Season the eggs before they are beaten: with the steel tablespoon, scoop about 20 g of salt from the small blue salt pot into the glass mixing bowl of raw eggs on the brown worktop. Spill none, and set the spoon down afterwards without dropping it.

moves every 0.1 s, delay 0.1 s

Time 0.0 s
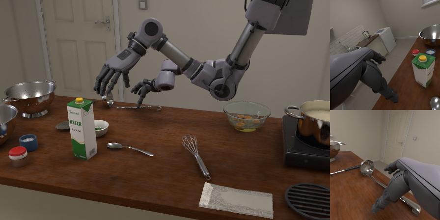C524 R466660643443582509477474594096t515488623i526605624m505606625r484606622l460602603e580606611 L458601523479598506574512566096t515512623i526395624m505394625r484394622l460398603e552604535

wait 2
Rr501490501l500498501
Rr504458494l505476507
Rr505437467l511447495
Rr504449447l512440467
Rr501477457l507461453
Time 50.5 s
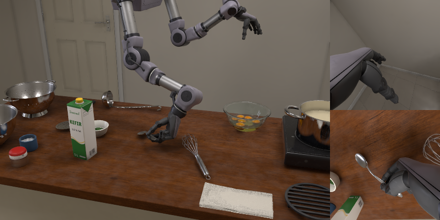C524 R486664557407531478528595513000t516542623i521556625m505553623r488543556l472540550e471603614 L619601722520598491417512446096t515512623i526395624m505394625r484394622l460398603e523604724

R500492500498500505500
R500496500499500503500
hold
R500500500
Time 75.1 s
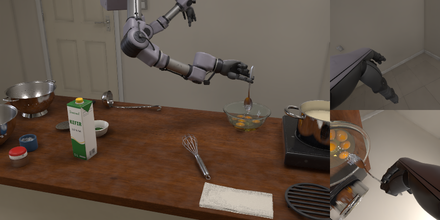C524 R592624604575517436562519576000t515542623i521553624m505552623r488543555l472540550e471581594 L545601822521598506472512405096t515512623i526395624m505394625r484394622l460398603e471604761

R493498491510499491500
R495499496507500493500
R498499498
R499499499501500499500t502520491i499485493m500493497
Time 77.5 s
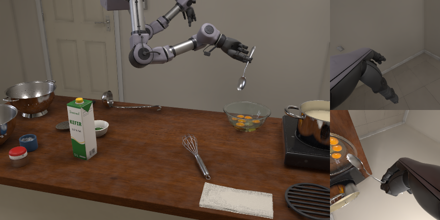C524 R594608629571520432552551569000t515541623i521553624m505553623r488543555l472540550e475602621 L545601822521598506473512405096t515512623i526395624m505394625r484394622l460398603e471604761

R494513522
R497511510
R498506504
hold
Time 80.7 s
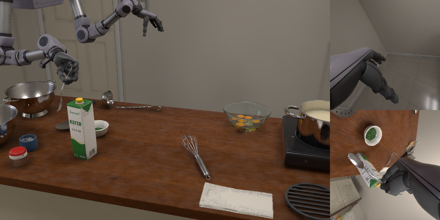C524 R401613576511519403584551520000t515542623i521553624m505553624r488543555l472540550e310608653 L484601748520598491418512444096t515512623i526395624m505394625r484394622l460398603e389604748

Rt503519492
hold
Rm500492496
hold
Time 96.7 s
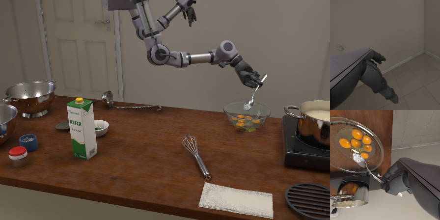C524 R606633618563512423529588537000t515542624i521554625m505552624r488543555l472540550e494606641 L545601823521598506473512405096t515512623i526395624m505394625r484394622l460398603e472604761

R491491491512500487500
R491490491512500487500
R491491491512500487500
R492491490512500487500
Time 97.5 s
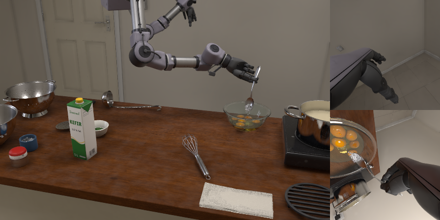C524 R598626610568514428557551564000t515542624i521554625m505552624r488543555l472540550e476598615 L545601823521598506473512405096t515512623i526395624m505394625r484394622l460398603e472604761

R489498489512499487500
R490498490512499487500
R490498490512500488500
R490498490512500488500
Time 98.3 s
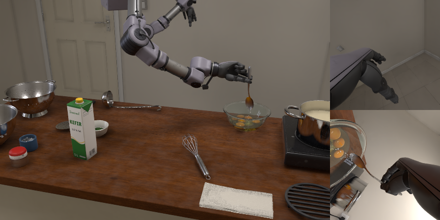C524 R590624602573513433567505574000t515542624i521554625m505552624r488543555l472540550e471578592 L545601823521598506473512405096t515512623i526395624m505394625r484394622l460398603e472604761

Rt503524489i499484493m500490495
Rt502520491i499486494m500492496
hold
hold
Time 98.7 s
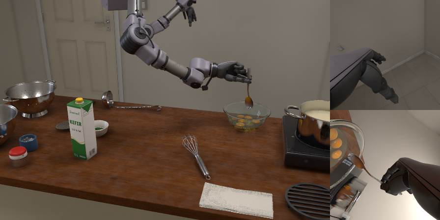C524 R589624601574513434567501574000t515541624i521553625m505553624r488543555l472540550e471577591 L545601823521598506473512405096t515512623i526395624m505394625r484394622l460398603e472604761

hold
R502497503498500502500
R505494505495500505500
R508491508492500508500t503522490m500491495
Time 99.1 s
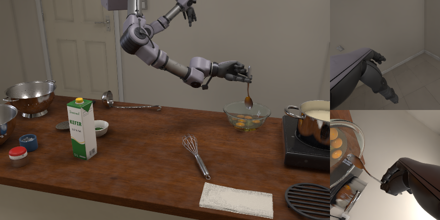C524 R590623602573513433567504574000t514541624i521553625m505553624r488543555l472540550e471577591 L545601823521598506473512405096t515512623i526395624m505394625r484394622l460398603e472604761

R510489510490500511500t504526488i499484493m500489494
R511488511489500512500t504529486i499483492m500487493
R512489511488500511500t505530484i498482491
R511489511488501511500
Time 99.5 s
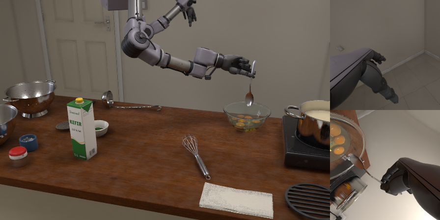C524 R593619605571515432565523573000t515541624i521553625m505553624r488543555l472540550e472582595 L545601823521598506473512405096t515512623i526395624m505394625r484394622l460398603e472604761

R511487512488501512500m500487492
R510485515489500512500
R504482521492499509500
R496482528495500505500
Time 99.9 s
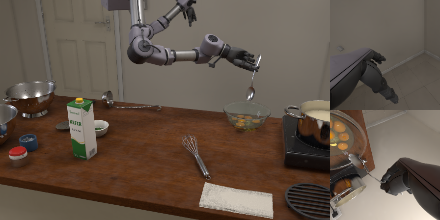C524 R598612612569515429558547566000t515542624i521553625m505552624r488543555l472540550e476592606 L545601823521598506473512405096t515512623i526395624m505394625r484394622l460398603e472604761

R491487535
R489494541t504527487i499483492m500489494
R488503541t503520492i499487495m500492496
R489509537i499487494
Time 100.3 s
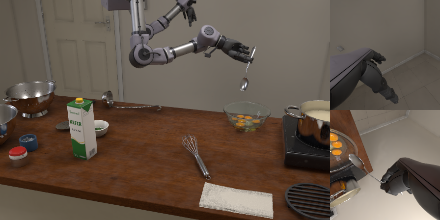C524 R595608626568514429557551565000t515542624i521553625m505552624r488543555l472540550e475602622 L545601823521598506473512405096t515512623i526395624m505394625r484394622l460398603e472604761

R492513527t503520491
R496513514t503521491
R499507505
hold
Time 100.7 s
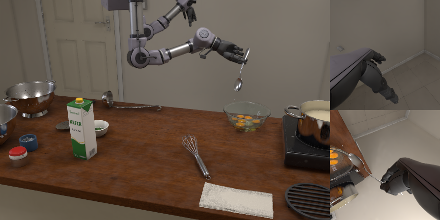C524 R591613638568514428557551564000t515541624i521553625m505553624r488543555l472540550e471609641 L545601823521598506473512405096t515512623i526395624m505394625r484394622l460398603e472604761

hold
R500500499
hold
hold
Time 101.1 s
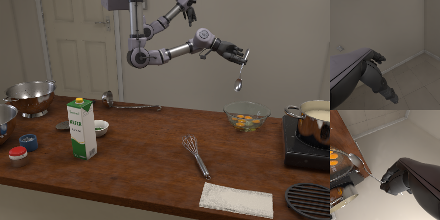C524 R591613638568514428557551564000t515541624i521553625m505553624r488543555l472540550e470609641 L545601823521598506473512405096t515512623i526395624m505394625r484394622l460398603e472604761

R500500499
hold
hold
hold
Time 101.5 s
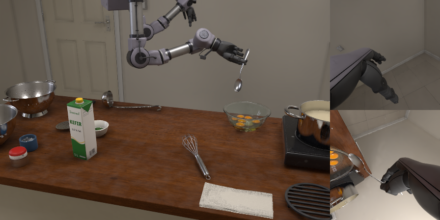C524 R591613637568514428557551564000t515541624i521553625m505553624r488543555l472540550e470609641 L545601823521598506473512405096t515512623i526395624m505394625r484394622l460398603e472604761

B499500499
B494501495
B487501488
B478502480
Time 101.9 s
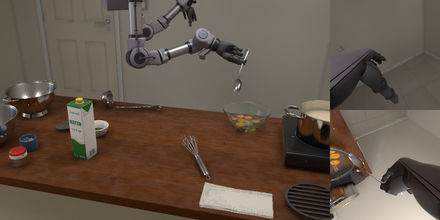C524 R590613636568514428558551564000t515541624i521553625m505553624r488543555l472540550e469609641 L545601822521597506472512405096t515512623i526395624m505394625r484394622l460398603e472604761

B468504471
B460505464
R498501500 B453506457
B448507452
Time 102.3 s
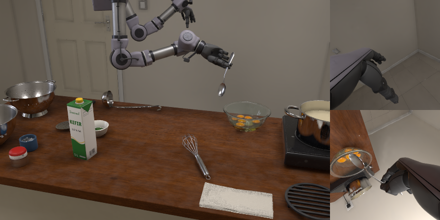C524 R571613623562514423563551559000t515541624i521553625m505553624r488543555l472540550e450609637 L541601811522598504465512407096t515512623i526395624m505394625r484394622l460398603e463604756

B442508446
B438509443
B433510439
Rt503522490m500490495 B431511438
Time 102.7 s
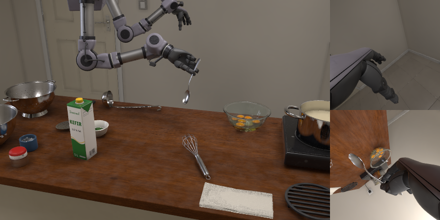C524 R524613598547514413572551547000t515541624i521553625m505553624r488543555l472540550e414609633 L530601789522598500448512415096t515512623i526395624m505394625r484394622l460398603e445604750

Rt504526488i499485493m500489494 B431511436
Rt504529485i499483492m500487492 B433510438
Rt505530484m500486492 B433510439
B435510441
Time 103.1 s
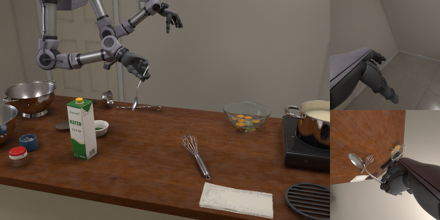C524 R471613581529514405580551532000t515542624i521553625m505552624r488543555l472540550e369609637 L513601768522598496433512427096t515512623i526395624m505394625r484394622l460398603e423604746

Ri499482491 B441509445
B445508449
B451506455
B458505461
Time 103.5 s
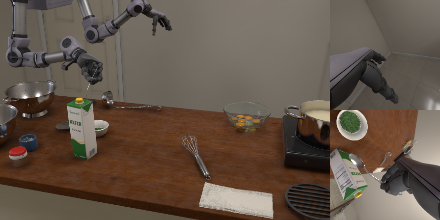C524 R423613576513514402584551519000t515542624i521553625m505552624r488543555l472540550e331609648 L495601753521598493422512439096t515512623i526395624m505394625r484394622l460398603e402604746

B465504467
Rt504526487i499484492m500488493 B473503475
Rt504524488i499485493m500489493 B481502483
Rt503520492i499487495m500491495 B490501491
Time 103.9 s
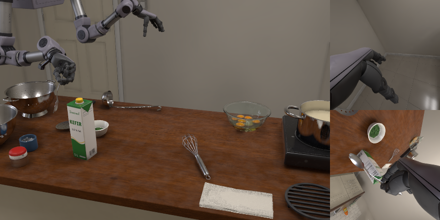C524 R396613576504514401585551511000t515542624i521553625m505552624r488543555l472540550e309609658 L484601745520598491417512446096t515512623i526395624m505394625r484394622l460398603e390604747

hold
Rt503520491
Rt503521491
hold
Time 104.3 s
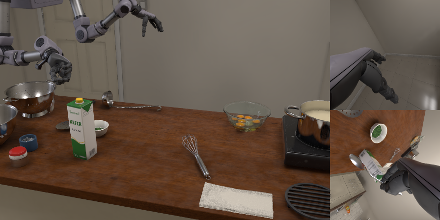C524 R394613576503514401586551510000t515541624i521553625m505552624r488543555l472540550e306609659 L484601745520598490416512447096t515512623i526395624m505394625r484394622l460398603e388604748

hold
hold
R496503496500499502500
R492507491500498504500
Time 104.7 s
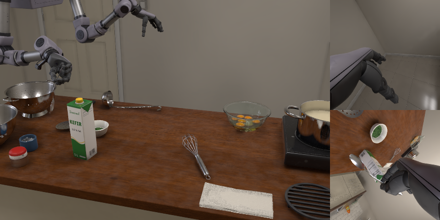C524 R394614576503514401585551510000t515541624i521553625m505552624r488543555l472540550e306609659 L484601745520598490416512447096t515512623i526395624m505394625r484394622l460398603e388604748

R484514483500496506500
R479519476499495509500
R476520474499494510500
R478519476499494510500
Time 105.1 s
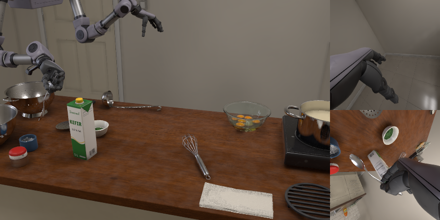C524 R387620568508514401578560514000t515541624i521553625m505552624r488543555l472540550e298605650 L483601745520598490416512447096t515512623i526395624m505394625r484394622l460398603e388604748

R483515481499496508500
R490509489500498504500t503522490i499486494
R496504496500499502500t503521491i499487494
hold
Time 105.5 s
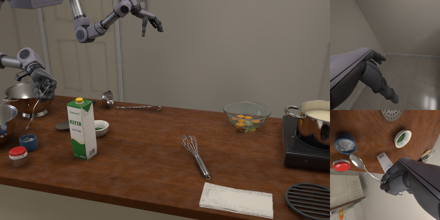C524 R381626561512514402572567518000t515541624i521553625m505552624r488543555l472540550e289599641 L484601745520598490416512447096t515512623i526395624m505394625r484394622l460398603e388604748

hold
hold
hold
R501500500
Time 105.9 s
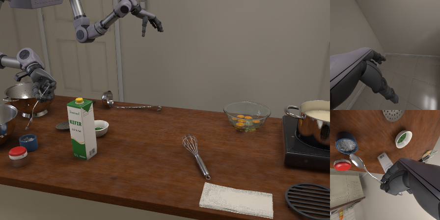C524 R381626561512514402571568518000t515541624i521553625m505552624r488543555l472540550e289599640 L483601745520598490416512447096t515512623i526395624m505394625r484394622l460398603e388604748

R502500500
hold
hold
hold
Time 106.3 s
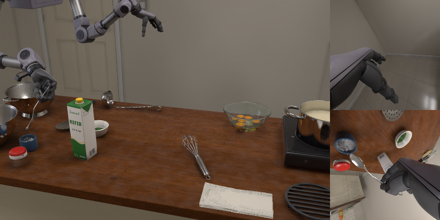C524 R381626561512514402571568518000t515541624i521553625m505552624r488543555l472540550e290599641 L484601745520598490416512447096t515512623i526395624m505394625r484394622l460398603e388604748

R499503500501500498500
R497508499502500496500
R495514499502500494500
R495518498502500492500
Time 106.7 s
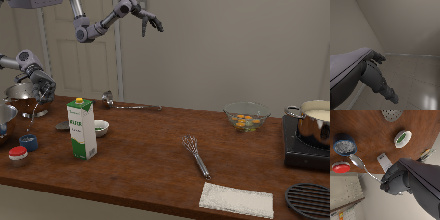C524 R381628561512515402574564519000t515541624i521553625m505552624r488543555l472540550e289598640 L483601745520598490416512447096t515512623i526395624m505394625r484394622l460398603e388604748

R495521499503500492500
R496521499502500493500t503522490
R497521499501500496500t503521491
R498521500
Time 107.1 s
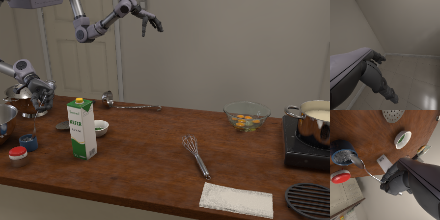C524 R379637560514517402581555521000t515541624i521553625m505552624r488543555l472540550e287598642 L483601745520598490416512447096t515512623i526395624m505394625r484394622l460398603e388604748

R500519500500499502500
R502517501500499505500
R505515501499500508500
R506512501498500510500t503523490m500490495
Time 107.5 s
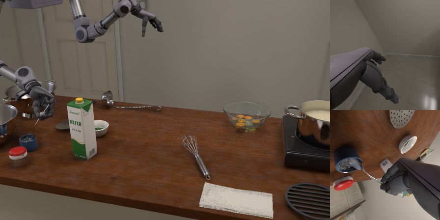C524 R379645560514517402578559521000t515541624i521553625m505553624r488543555l472540550e290601644 L483601745520598490416512447096t515512623i526395624m505394625r484394622l460398603e388604748

R505509501499500508500t504526487i499486493m500488493
R503506501500500506500t505529485i499484492m500486492
R502504501500500505500t506530484m500485491
R503504501499500505500
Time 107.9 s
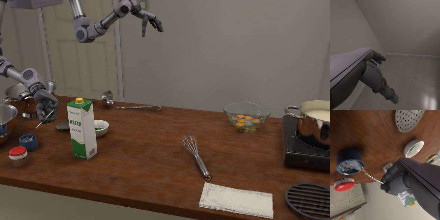C524 R381649560512516402570568520000t514541624i521552625m505553624r488543555l472540550e297604647 L483601745520598490416512447096t515512623i526395624m505394625r484394622l460398603e388604748

R504505501499501507500
R505507501499501510500
R505507501499500511500t505527487i499485493m500487493
R505507501498500510500t505528486m500486492
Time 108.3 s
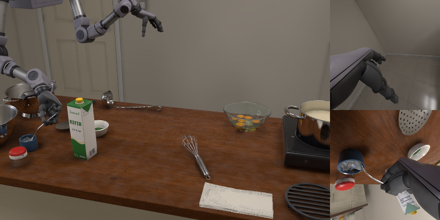C524 R383651561510516402563575518000t514542624i521552625m505553624r488543555l472540550e302606649 L484601745520598490416512447096t515512623i526395624m505394625r484394622l460398603e388604748

R505506501498500510500t505527487m500487493
R506505501499500511500t504520492i499489495m500490495
R506504501499500511500
R506503501498500510500t504521491
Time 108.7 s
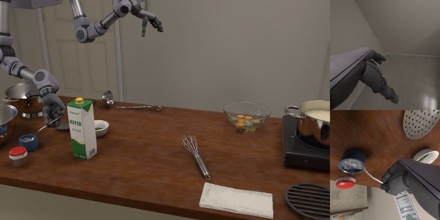C524 R385653561507514401548586516000t515541624i521553625m505553624r488543555l472540550e310608651 L483601745520598490416512447096t515512623i526395624m505394625r484394622l460398603e388604748

R506503502498500511500
R507503501498500511500
R507503501498500510500t503523490i499487494m500490494
R506503501499501510500t503521491i499488495m500491495
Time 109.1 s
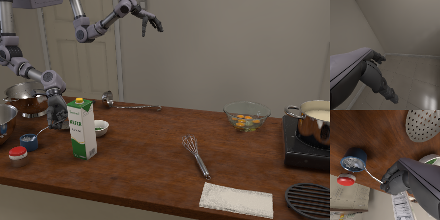C524 R387655562506513401535592514000t515541624i521553625m505552624r488543555l472540550e317609653 L483601745520598490416512447096t515512623i526395624m505394625r484394622l460398603e388604748

R506503501499501511500
R506503501498500511500t504524489i499486494m500490494
R506503501498500511500t504527486i499484492m500488493
R506503501498500510500t503521491i499487494m500492495
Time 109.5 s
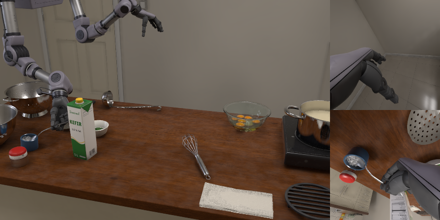C524 R390656562503511401520597511000t515541624i521554625m505552624r488543555l472540550e325609654 L484601745520598490416512447096t515512623i526395624m505394625r484394622l460398603e388604748

R507502501498500510500t503522490i499486494m500491495
R506502501499500511500t503520492i499487495
R506502501499500511500t503520491
R505502501498500510500
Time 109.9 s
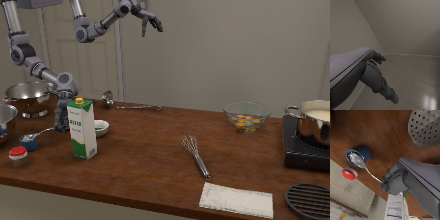C524 R392657562502508400504600508000t515541624i521554625m505552624r488543555l472540550e333608654 L483601745520598490416512447096t515512623i526395624m505394625r484394622l460398603e388604748

R504501501498500510500
R503500501499500511500
R503500500499500511500t502520491m500493496
R504499500498500511500
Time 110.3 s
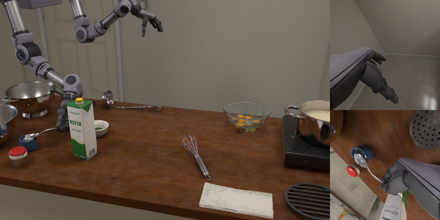C524 R394658563501506400486599505000t516541624i521554626m505551623r488543555l472540550e340607654 L483601745520598490416512447096t515512623i526395624m505394625r484394622l460398603e388604748

R504498501498500511500
R503497501498501511500
R503497500498501510500
R503497500499500510500
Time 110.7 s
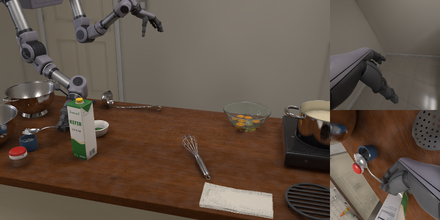C524 R396657563500503400472596503000t516541624i521554626m505551623r488543555l472540550e347605653 L483601745520598490416512447096t515512623i526395624m505394625r484394622l460398603e388604748

R503495501499500511500
R503495501498500511500
R502496500499500508500
R501497500499500505500
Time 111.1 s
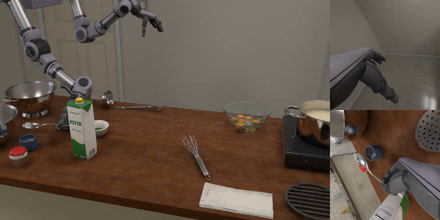C524 R397655563500500400456590500000t516541624i521554626m505551623r488543555l472540550e352602652 L484601745520598490416512447096t515512623i526395624m505394625r484394622l460398603e388604748

R501498500
R501499500500500501500t502524489i499484492m500492495
R500500500t502522490i499485493m500493496
Rt502525488i499483492m500491495
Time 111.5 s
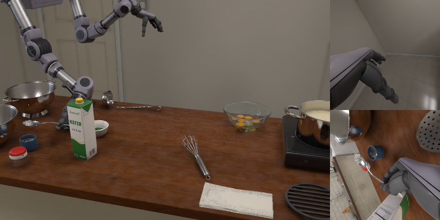C524 R397654563500499400453588500000t515541624i521554625m505551623r488543555l472540550e354601651 L483601745520598490416512447096t515512623i526395624m505394625r484394622l460398603e388604748

Rt503528486i498482491m500489494
Rt503530485i498481491
hold
hold
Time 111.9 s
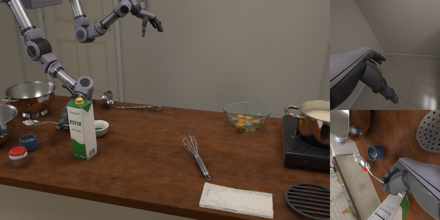C524 R397654563500500400453588500000t515541624i521554625m505551623r488543555l472540550e354601651 L483601745520598490416512447096t515512623i526395624m505394625r484394622l460398603e388604748

hold
hold
hold
hold
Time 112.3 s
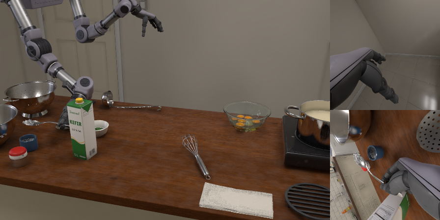C524 R397654563500500400453588500000t515542624i521554625m505551623r488543555l472540550e354601651 L483601745520598490416512447096t515512623i526395624m505394625r484394622l460398603e388604748

R499497500
R497493501
R494487502
R492481503
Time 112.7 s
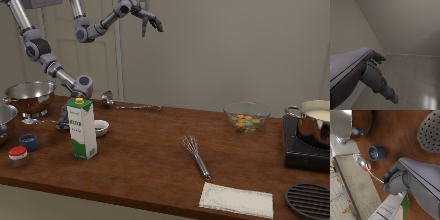C524 R396652564500500400453588500000t515542624i521554625m505551623r488543555l472540550e352602652 L484601745520598490416512447096t515512623i526395624m505394625r484394622l460398603e388604748

R489475504
R486469505
R484463506
R485459505
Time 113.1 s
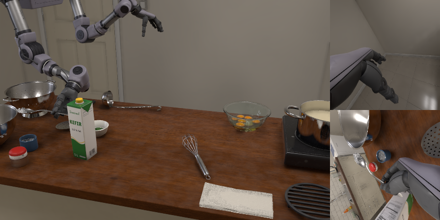C524 R391640566500500400453588500000t515542624i521554625m505552623r488543555l472540550e343606656 L483601745520598490416512447096t515512623i526395624m505394625r484394622l460398603e388604748

R489457503
R494457501
R502459499
R509463496
